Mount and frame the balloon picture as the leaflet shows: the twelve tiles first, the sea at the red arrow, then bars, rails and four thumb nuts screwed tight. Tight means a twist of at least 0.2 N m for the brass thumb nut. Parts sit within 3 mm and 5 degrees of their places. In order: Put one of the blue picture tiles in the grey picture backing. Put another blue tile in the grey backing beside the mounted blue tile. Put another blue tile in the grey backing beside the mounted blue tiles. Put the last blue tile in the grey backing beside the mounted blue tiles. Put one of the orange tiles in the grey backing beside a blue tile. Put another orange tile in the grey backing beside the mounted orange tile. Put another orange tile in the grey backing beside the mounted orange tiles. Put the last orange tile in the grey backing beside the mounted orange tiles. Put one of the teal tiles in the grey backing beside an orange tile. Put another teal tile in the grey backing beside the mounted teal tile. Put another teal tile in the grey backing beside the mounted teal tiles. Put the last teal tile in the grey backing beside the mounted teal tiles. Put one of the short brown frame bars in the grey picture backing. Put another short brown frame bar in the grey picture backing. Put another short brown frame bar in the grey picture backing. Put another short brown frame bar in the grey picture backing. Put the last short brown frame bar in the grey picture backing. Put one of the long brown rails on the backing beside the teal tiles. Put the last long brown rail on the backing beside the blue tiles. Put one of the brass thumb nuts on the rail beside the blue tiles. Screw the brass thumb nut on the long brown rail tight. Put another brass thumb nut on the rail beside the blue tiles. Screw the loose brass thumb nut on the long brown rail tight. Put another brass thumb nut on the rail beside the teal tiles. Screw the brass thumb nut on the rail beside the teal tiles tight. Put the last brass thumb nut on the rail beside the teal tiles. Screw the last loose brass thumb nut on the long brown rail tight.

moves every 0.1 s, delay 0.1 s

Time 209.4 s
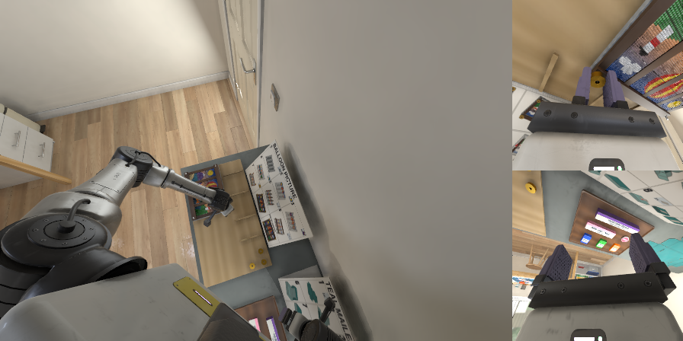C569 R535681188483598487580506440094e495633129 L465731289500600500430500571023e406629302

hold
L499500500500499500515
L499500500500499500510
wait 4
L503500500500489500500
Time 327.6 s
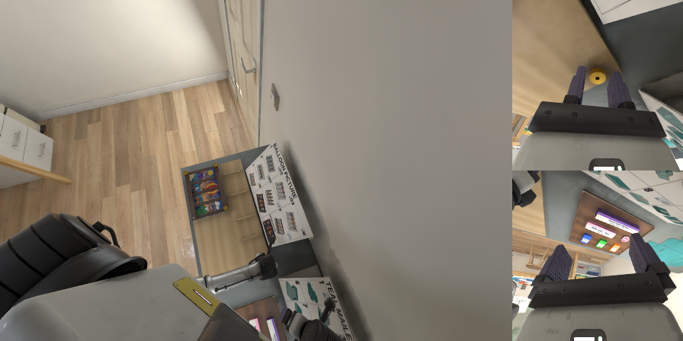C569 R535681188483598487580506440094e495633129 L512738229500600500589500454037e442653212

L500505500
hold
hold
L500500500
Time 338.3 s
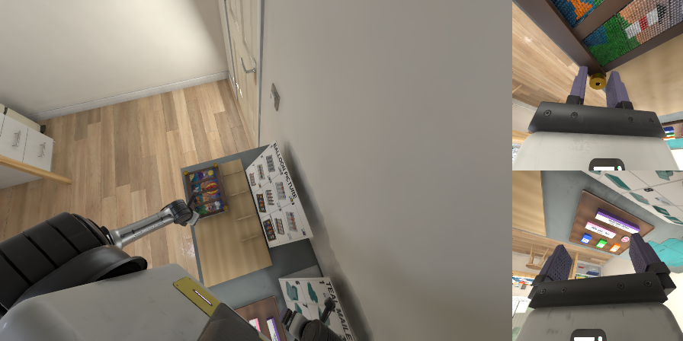C569 R535681189483598487580506440094e495633129 L426731277500600500596500474033e381638228

L500500500500441500500
L501500500500441500500
L501500500500441500500
L501500500500441500500
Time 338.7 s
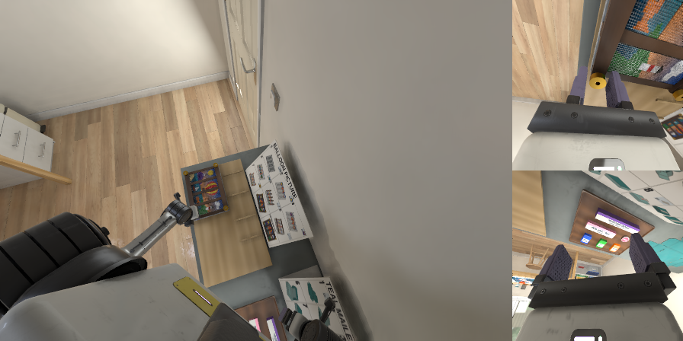C569 R535681188483598487580506440094e495633129 L426731277501600500583500555033e398644211

L501500501500442501500
L501500501501442501500
L502500501501445501500
L502500501500464500500e533505494
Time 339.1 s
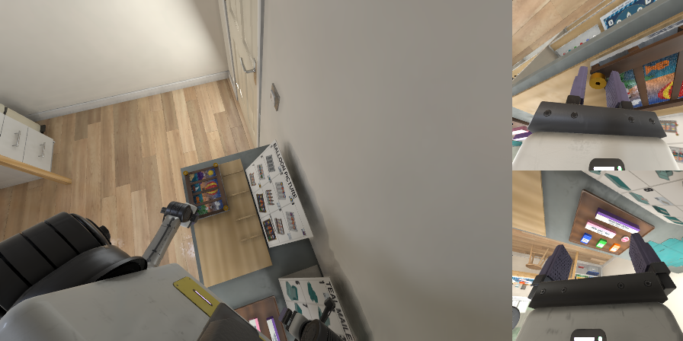C569 R535681189483598487580506440094e495633129 L426731276500600500515500599033e421648203

L501500502500486500500
hold
L500500501
hold
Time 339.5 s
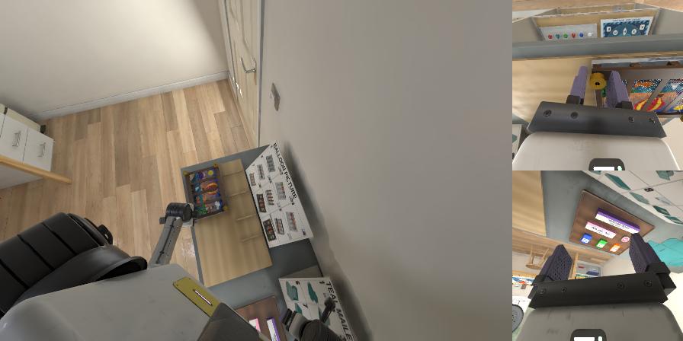C569 R535681189483598487580506440094e495633129 L426731277500600500493500600033e423649203

hold
hold
L501500501
hold
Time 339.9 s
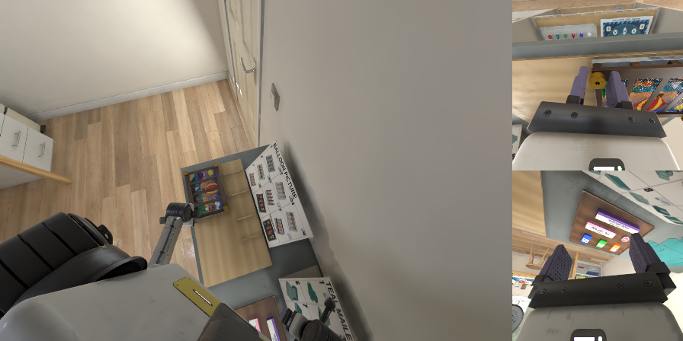C569 R535681188483598487580506440094e495633129 L426731277500600500493500600033e423649203

hold
hold
L500500500500500500467
hold
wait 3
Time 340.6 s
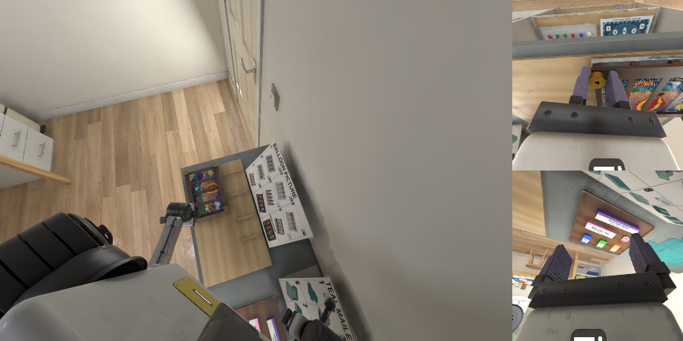C569 R535681188483598487580506440094e495633129 L426731277500600500493500600025e424649203

hold
L500499501500513500500
L500499501501535500500
L500499501501552500500
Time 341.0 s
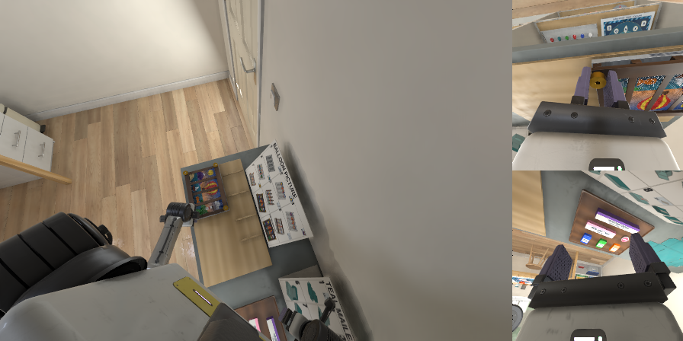C569 R535681188483598487580506440094e495633129 L426731277500600500514500599025e418648204

L500500502500559500500e444489519
L500500502500560500500
L500500502501561500500
L501500502501560500500
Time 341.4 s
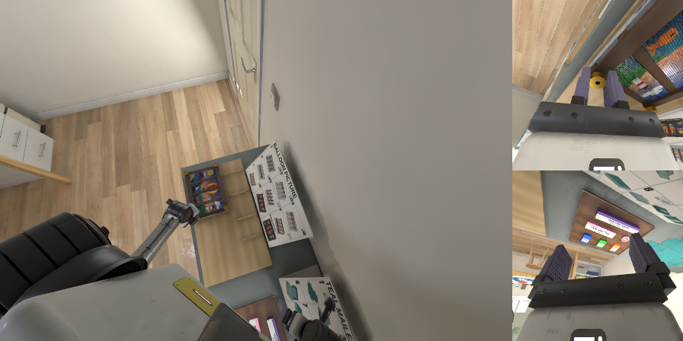C569 R535681188483598487580506440094e495633129 L426731277500600500583500556025e396644213

L501500502500560500500
L501500502500560500500
L501500502500560500500
L501500502500560500500
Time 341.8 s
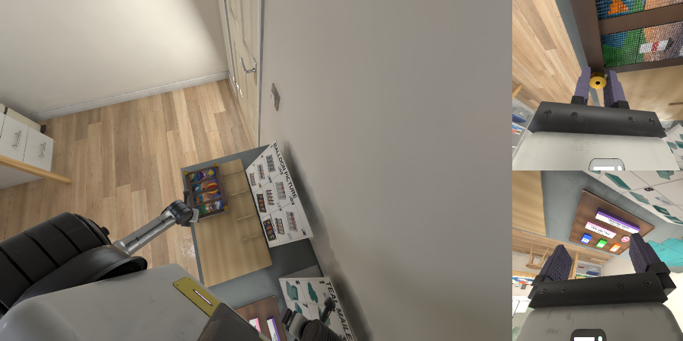C569 R535681188483598487580506440094e495633129 L426731276500600500597500475025e380638229

L501500502500560500500
L501500502500560500500
L502500502500560500500
L502500502500560499500
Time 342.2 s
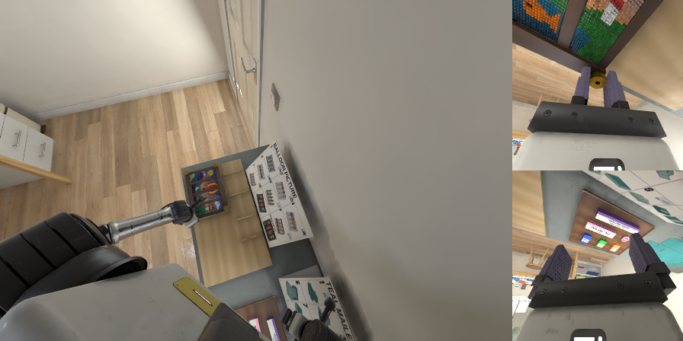C569 R535681188483598487580506440094e495633129 L426731277500600500545500411025e372631248

L502500502500560499500
L502500502500560500500
L502500501500560500500
L502500501500560499500
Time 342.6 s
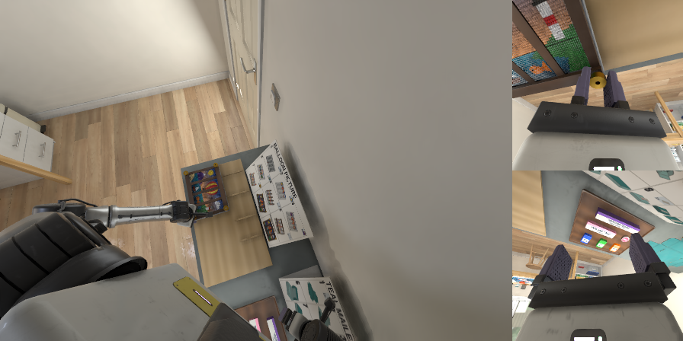C569 R535681188483598487580506440094e495633129 L426731277499600500464500407025e371626264

L502500501500561499500
L502500501500560500500
L501500501500560500500
L501500501500560500500
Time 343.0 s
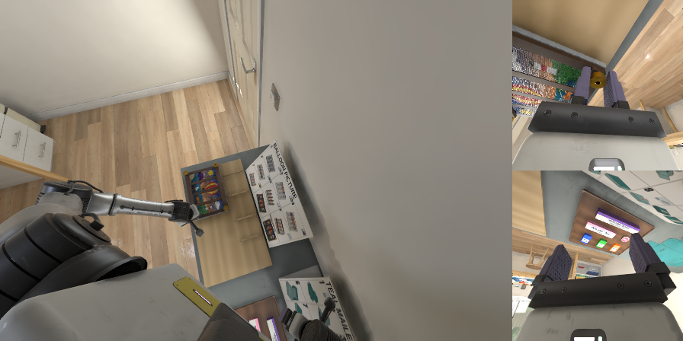C569 R535681188483598487580506440094e495633129 L426731277500600500406500466025e373623277

L501500501500560500500
L501500501500560500500
L501500501500560500500
L501500501500547500500
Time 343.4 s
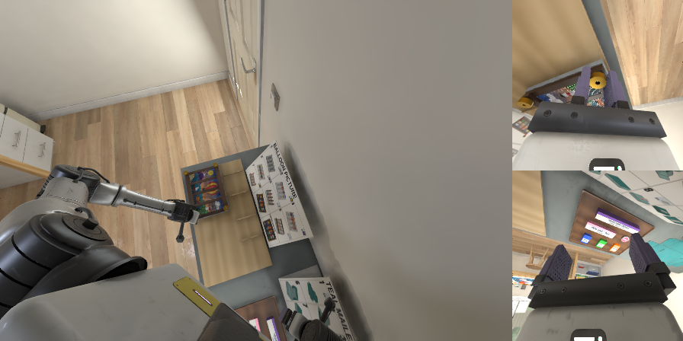C569 R535681188483598487580506440094e495633129 L426731277500600500413500548025e376621286

L500500501500524500500
hold
hold
L500500501500500500514
L500500501500500500508
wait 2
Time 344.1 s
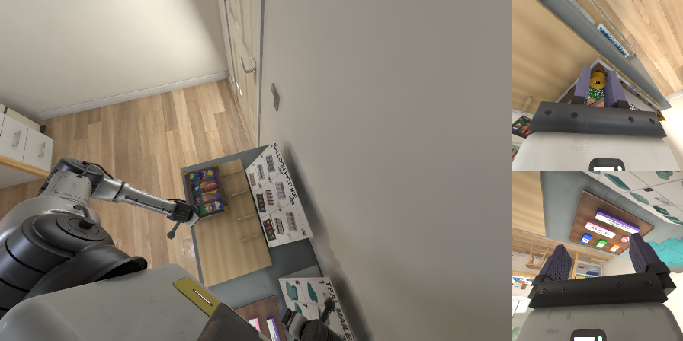C569 R535681188483598487580506440094e495633129 L426731277500600500425500566025e377620288

hold
hold
L500500499500496500500
L501500499500476500500
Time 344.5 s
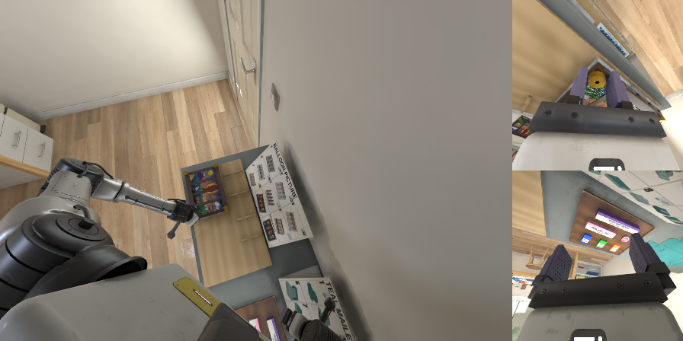C569 R535681188483598487580506440094e495633129 L426731277500600500425500566033e377620288

L501500499500455500500
L500500499500443500500
L499500500500441500500e489506476
L500500500500441500500
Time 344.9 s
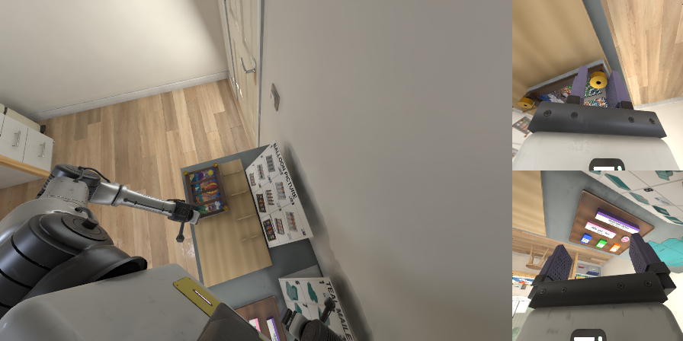C569 R535681188483598487580506440094e495633129 L427731277500600500400500509033e374622280

L500500500500441500500
L500500500501440500500
L500500500501440500500
L500500499500441500500
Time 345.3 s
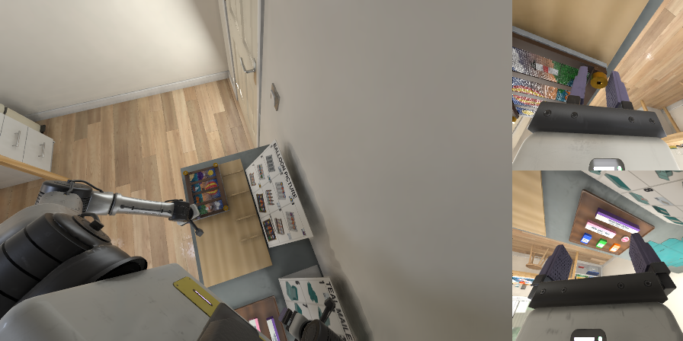C569 R535681189483598487580506440094e495633129 L426731277500600500428500431033e371625270

L500500500500441500500
L500500501500441500500
L500500500500441500500e501511460
L500500499501441500500
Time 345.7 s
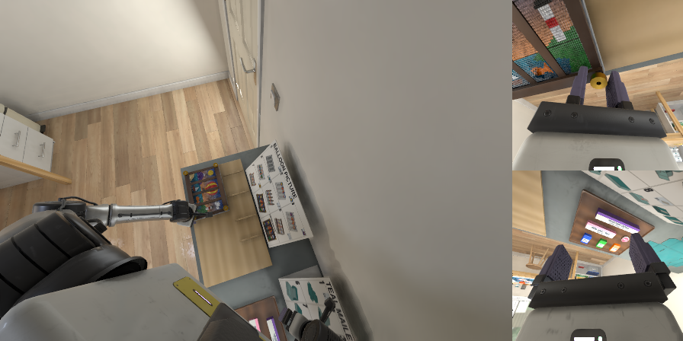C569 R535681188483598487580506440094e495633129 L427731277500600500504500400033e371629256

L500500499501441500500
L500500500500441500500
L501500501500441500500
L500500500500441500500
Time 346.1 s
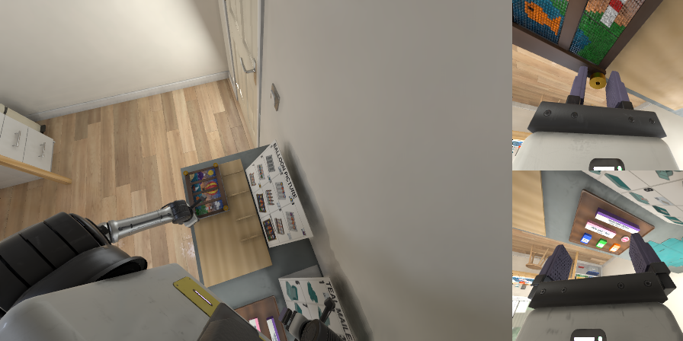C569 R535681189483598487580506440094e495633129 L426731277500600500577500436033e375635238

L500500499500441500500
L500500499500441500500
L501500500501441501500
L501500500500441501500
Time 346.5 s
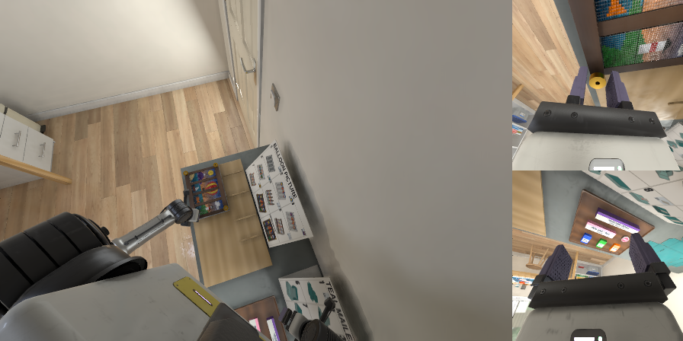C569 R535681189483598487580506440094e495633129 L426731277501600500599499516033e388641219

L501500500500441500500
L501500501501441500500
L501500500501442501500
L501500501500442500500
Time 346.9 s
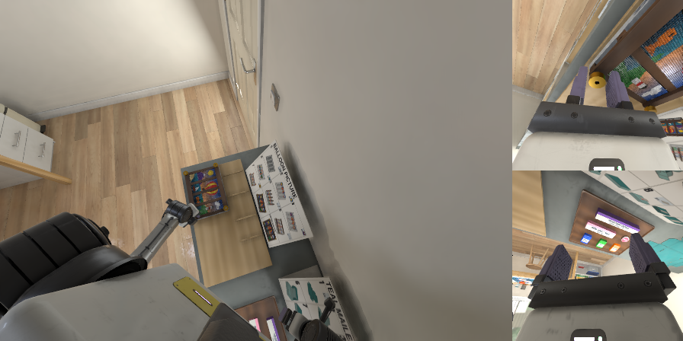C569 R535681188483598487580506440094e495633129 L426731277500600500553500585033e409647206

L501500501500445500500e550509488
L501500501500464501500
L501500501
hold
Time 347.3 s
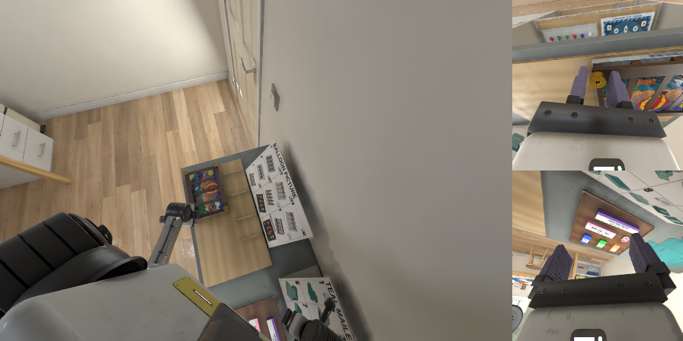C569 R535681188483598487580506440094e495633129 L427731277500600499493501600033e423649203

L500500501501501500500
hold
hold
L500500500500500500467
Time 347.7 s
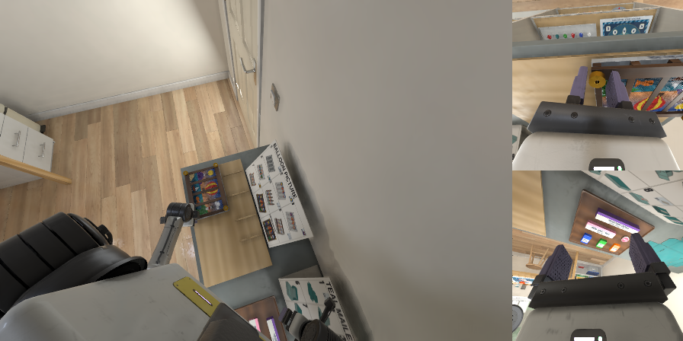C569 R535681188483598487580506440094e495633129 L427731277500600500493500600033e423649203

hold
hold
hold
hold
hold
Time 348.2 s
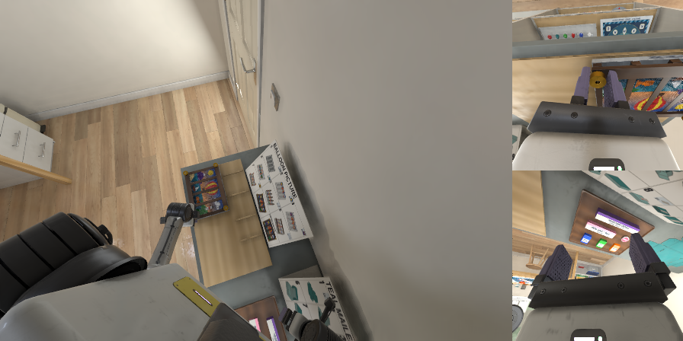C569 R535681188483598487580506440094e495633129 L427731277500600500493500600025e423649203

L500500501500504500500
L500500501500523500500
L500500501500545500500
L500500501500557500500
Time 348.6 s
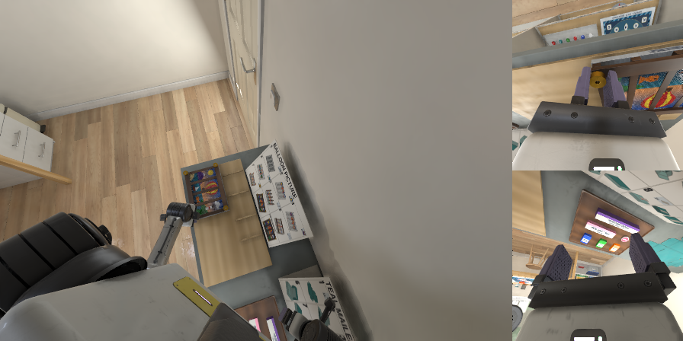C569 R535681188483598487580506440094e495633129 L427731277500600500524500597025e415648205

L500500502500560500500e443489523
L500500502500560500500
L500500502500560500500
L500500502500560500500
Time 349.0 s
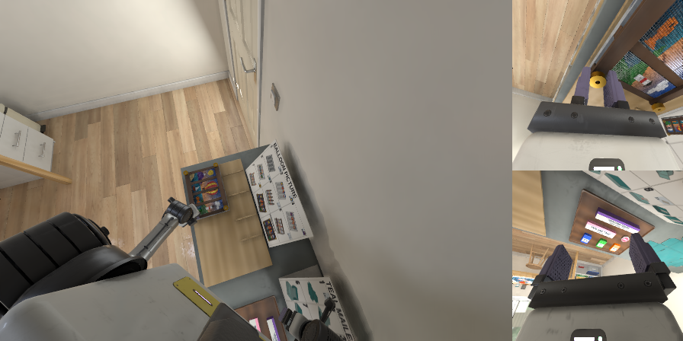C569 R535681188483598487580506440094e495633129 L426731277500600500589500546025e393643215

L501500502500560500500
L501500502500560500500
L501500502500560500500
L501500502500560500500
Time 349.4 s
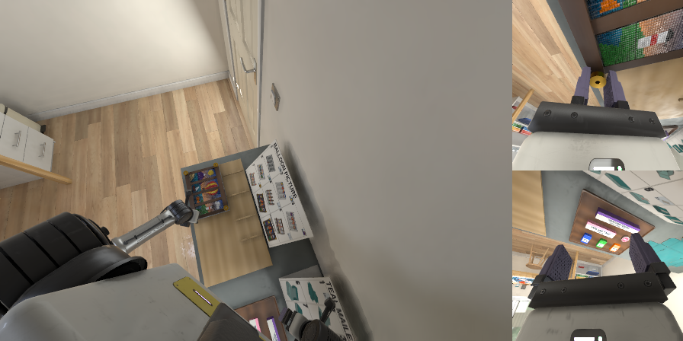C569 R535681188483598487580506440094e495633129 L426731276500600500593500464025e378636232

L501500502501560500500
L502500502501559500500
L502500502500560500500
L502500502500560500500
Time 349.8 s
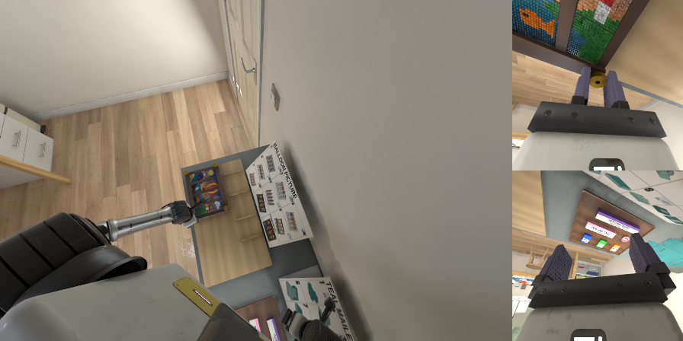C569 R535681188483598487580506440094e495633129 L426731277500600500536500407025e371630251

L502500502500560500500
L502500501500560500500
L502500501500560500500
L502500501500559500500
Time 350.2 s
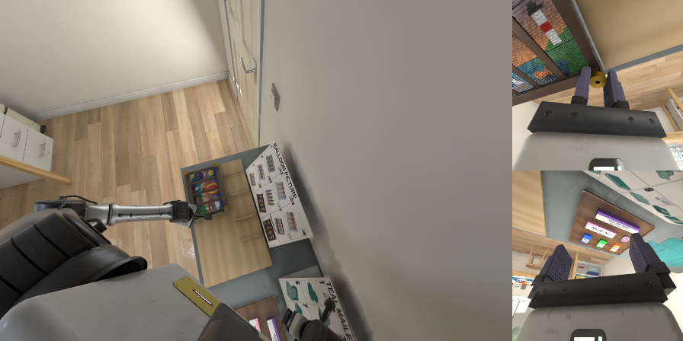C569 R535681189483598487580506440094e495633129 L426731277500600500453500412025e371626267

L502500501500559500500
L502500501500560500500
L501500501500560500500
L501500500500559500500
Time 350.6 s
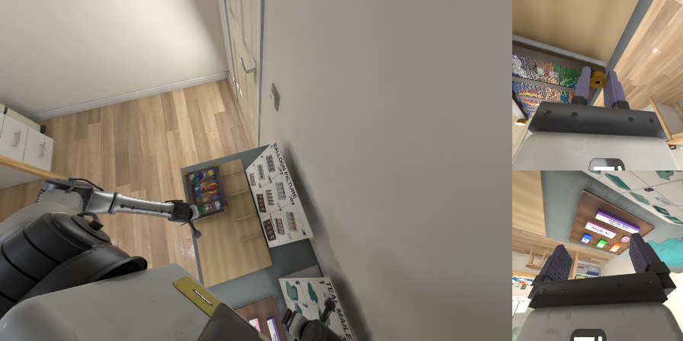C569 R535681189483598487580506440094e495633129 L426731277500600500403500476025e373623278

L501500500500559500500
L501500500500559500500
L501500500500556500500
L500500501500536500500
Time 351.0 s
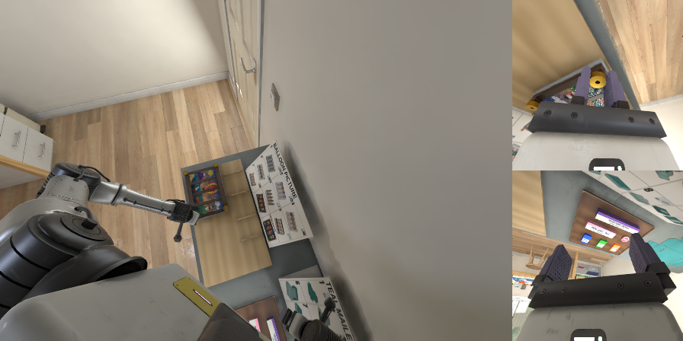C569 R535681189483598487580506440094e495633129 L426731277500600500417500556025e377620287

L500500501500515500500
hold
hold
L500500501500499500515
L500500501500499500508
